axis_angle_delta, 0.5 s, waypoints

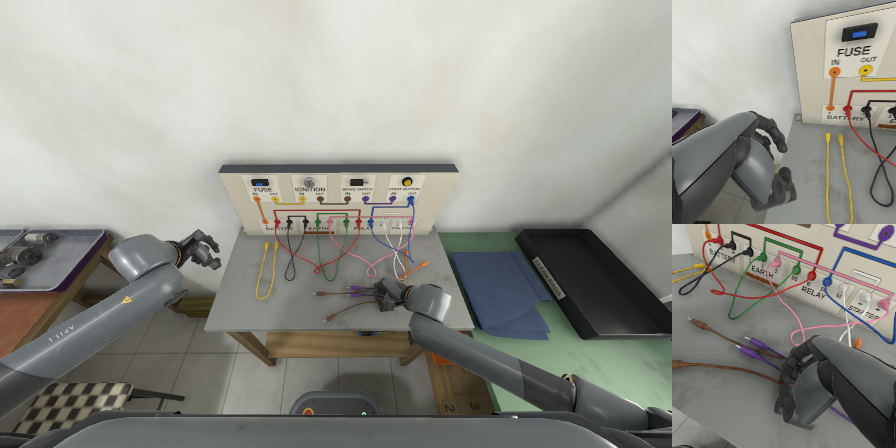R 409 -134 6, -14 33 -93, 99 6 -13, 0, tips 18 38 107, 25 53 107, 6 45 63, -14 42 57. L 470 331 167, 13 -36 -92, -81 -57 11, 10, tips 17 -28 108, 26 -65 109, 6 -44 75, -13 -40 67. Base. Head 0 49. Camera 128 0 699, 66 0 -75, 0 -100 0

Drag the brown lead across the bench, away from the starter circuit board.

right position: 0.0 0.0 0.0; rotation: -0.08 -0.33 0.94 0.2; gripper: 1.1; thumb: -0.1 -1.1 0.1; index: 0.1 1.2 0.2; middle: 0.0 -0.1 1.1; ring: 0.0 -0.2 1.0
left position: 0.0 0.0 0.0; gripper: 1.0; thumb: 0.0 0.0 0.0; index: 0.0 0.0 0.0; middle: 0.0 0.0 -0.1; ring: 0.0 0.0 0.0
base: 0.0 0.0 0.0
head: 0.1 0.0
